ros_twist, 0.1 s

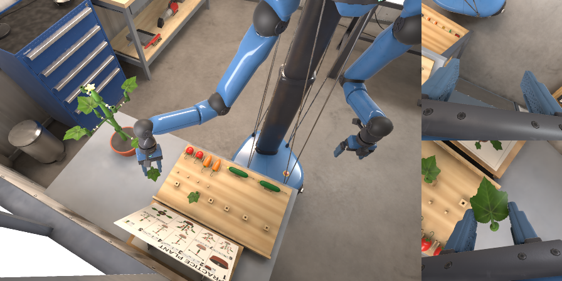R 441 -621 234, 34 0 -94, 43 -89 16, 49. L 275 216 225, 0 0 -100, 0 100 0, 94. Base. Camera 787 -318 1158, -49 -7 -87, -11 99 -2

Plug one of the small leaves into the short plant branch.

right_twist: {linear: {x: -0.001, y: -0.064, z: 0.095}, angular: {x: -0.18, y: 0.14, z: 0.74}}
right_gripper: {position: 0.039}
left_twist: {linear: {x: 0.000, y: 0.000, z: 0.000}, angular: {x: 0.00, y: 0.00, z: 0.00}}
left_gripper: {position: 0.094}
cmd_vel: {linear: {x: 0.000, y: 0.000}, angular: {z: 0.00}}
